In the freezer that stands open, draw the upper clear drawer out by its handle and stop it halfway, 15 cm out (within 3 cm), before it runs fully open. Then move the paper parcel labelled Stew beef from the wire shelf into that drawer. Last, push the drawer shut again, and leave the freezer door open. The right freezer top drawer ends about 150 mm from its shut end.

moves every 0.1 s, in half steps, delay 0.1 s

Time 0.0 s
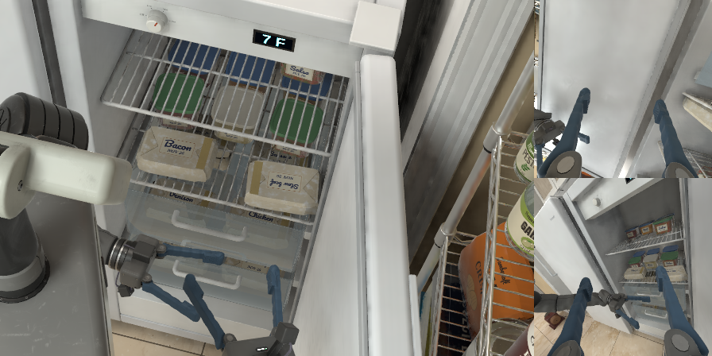C554 R508771398471509595594519526124e488793267 L503837426595507470529512595124e391782400

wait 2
L503500504499498502500
L510502507496496503500
L516504512493492505500e502502501
L524504518488486507500e503502504
L532506526483482512500e500500504
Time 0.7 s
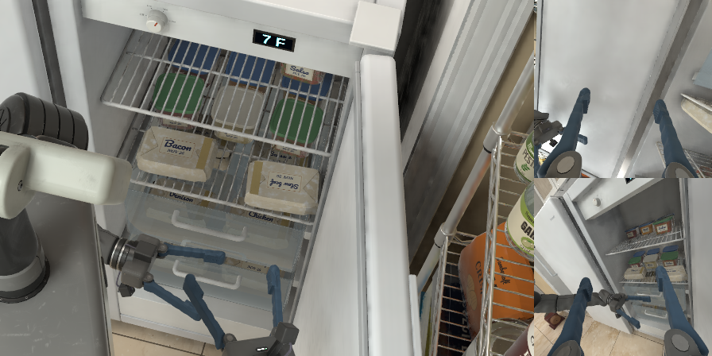C554 R508771398471509595594519526124e488793267 L504837427596508473526514595124e391783400

L537506533478476514500e502502505
L543508540473472514500e503502504
L545508546468466516500e505504504
L546508551464462516500e505504503
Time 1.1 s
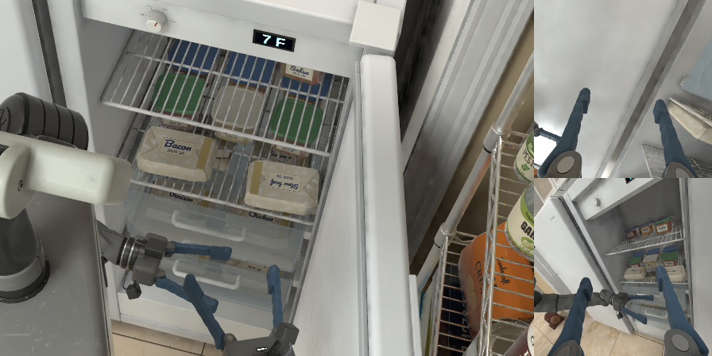C554 R508771398471509595594519526124e488793267 L510838432598513483513527595124e392783401

L545508559459456516500e505504503
L543508563453452515500e505504503
L540506566447446512500e505504504
L532508567444442511500
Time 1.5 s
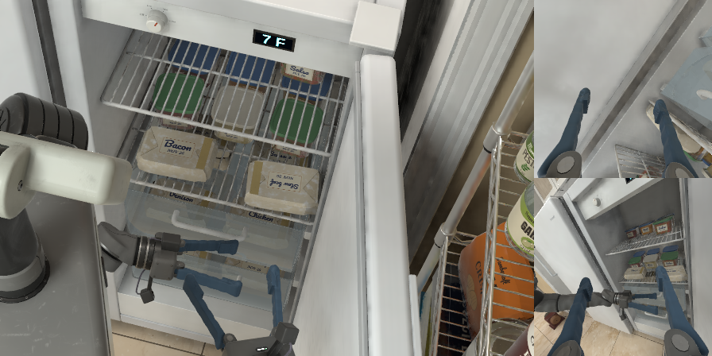C554 R508771398471509595594519526124e488793267 L517839441598519502489548587124e393784402

L525508568440438509500
L515510565437434507500
L507512559434432504500
L496514554433428501500
